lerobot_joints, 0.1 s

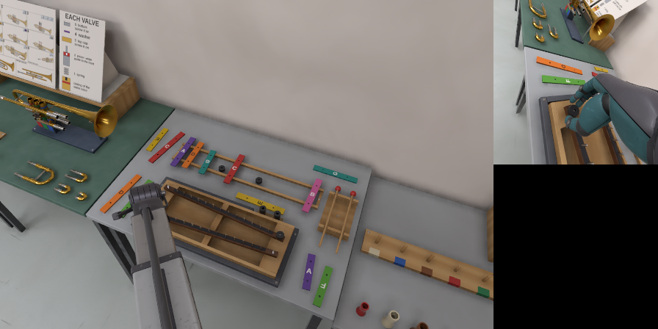R joints -64 74 136 2 -38 -4, 337 640 68, 0 -2 -100, 40 92 -2, 27, tips 15 27 122, 24 68 123, 6 69 123, -8 31 77, -19 32 69. Torso joints 701. Base. Camera 111 7 1000, 47 44 -76, 69 -73 1
{"j1.pos": -64.2, "j2.pos": 74.0, "j3.pos": 136.4, "j4.pos": 2.1, "j5.pos": -38.0, "j6.pos": -3.8, "grip.pos": 29, "thumb_x.pos": 14.8, "thumb_y.pos": 26.7, "thumb_z.pos": 122.3, "index_x.pos": 23.7, "index_y.pos": 68.1, "index_z.pos": 122.9, "middle_x.pos": 6.1, "middle_y.pos": 69.0, "middle_z.pos": 123.1, "ring_x.pos": -8.3, "ring_y.pos": 30.8, "ring_z.pos": 76.8, "little_x.pos": -18.5, "little_y.pos": 32.3, "little_z.pos": 69.3, "t1.pos": 701.1, "forward.pos": 0.0, "left.pos": 0.0, "turn_left.pos": 0.0}

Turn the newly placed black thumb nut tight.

{"j1.pos": -60.2, "j2.pos": 73.9, "j3.pos": 152.9, "j4.pos": 24.9, "j5.pos": -43.2, "j6.pos": -42.1, "grip.pos": 29, "thumb_x.pos": 14.9, "thumb_y.pos": 26.8, "thumb_z.pos": 122.4, "index_x.pos": 23.7, "index_y.pos": 69.1, "index_z.pos": 122.9, "middle_x.pos": 6.1, "middle_y.pos": 68.8, "middle_z.pos": 123.0, "ring_x.pos": -8.3, "ring_y.pos": 30.8, "ring_z.pos": 77.8, "little_x.pos": -17.9, "little_y.pos": 31.8, "little_z.pos": 70.0, "t1.pos": 701.0, "forward.pos": 0.0, "left.pos": -0.1, "turn_left.pos": 0.0}
